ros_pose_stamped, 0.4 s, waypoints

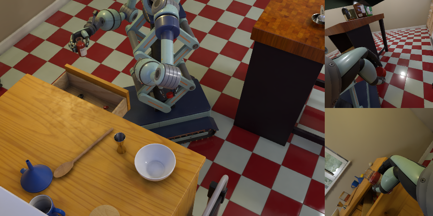R 460 148 921, 0 100 -1, 100 0 3, 36, tips 15 21 124, 20 72 125, 4 72 125, -12 71 122. L 66 373 695, -16 36 -92, 98 -1 -18, 31, tips 15 -20 124, 23 -66 125, 6 -68 125, -10 -43 56. Camera 441 1560 2081, -17 -62 -77, -96 27 0
right_pose: {position: {x: 0.4600, y: 0.1481, z: 0.9213}, orientation: {x: -0.494, y: -0.509, z: -0.507, w: 0.490}}
right_gripper: {position: 0.0361}
right_thumb: {thumb_x: 0.0155, thumb_y: 0.0208, thumb_z: 0.1242}
right_index: {index_x: 0.0202, index_y: 0.0722, index_z: 0.1251}
right_middle: {middle_x: 0.0037, middle_y: 0.0715, middle_z: 0.1254}
right_ring: {ring_x: -0.0121, ring_y: 0.0714, ring_z: 0.1216}
left_pose: {position: {x: 0.0655, y: 0.3729, z: 0.6954}, orientation: {x: -0.708, y: -0.677, z: -0.067, w: 0.189}}
left_gripper: {position: 0.0314}
left_thumb: {thumb_x: 0.0151, thumb_y: -0.0204, thumb_z: 0.1242}
left_index: {index_x: 0.0235, index_y: -0.0660, index_z: 0.1253}
left_middle: {middle_x: 0.0056, middle_y: -0.0676, middle_z: 0.1248}
left_ring: {ring_x: -0.0100, ring_y: -0.0430, ring_z: 0.0555}

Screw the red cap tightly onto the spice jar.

right_pose: {position: {x: 0.4614, y: 0.1576, z: 0.9213}, orientation: {x: -0.495, y: -0.509, z: -0.507, w: 0.489}}
right_gripper: {position: 0.0210}
right_thumb: {thumb_x: 0.0160, thumb_y: 0.0438, thumb_z: 0.1182}
right_index: {index_x: 0.0205, index_y: 0.0620, index_z: 0.1230}
right_middle: {middle_x: 0.0041, middle_y: 0.0628, middle_z: 0.1226}
right_ring: {ring_x: -0.0114, ring_y: 0.0686, ring_z: 0.1213}
left_pose: {position: {x: 0.1380, y: 0.3406, z: 0.7616}, orientation: {x: -0.663, y: -0.725, z: -0.073, w: 0.172}}
left_gripper: {position: 0.0165}
left_thumb: {thumb_x: 0.0162, thumb_y: -0.0393, thumb_z: 0.1202}
left_index: {index_x: 0.0225, index_y: -0.0578, index_z: 0.1230}
left_middle: {middle_x: 0.0055, middle_y: -0.0579, middle_z: 0.1211}
left_ring: {ring_x: -0.0100, ring_y: -0.0422, ring_z: 0.0563}
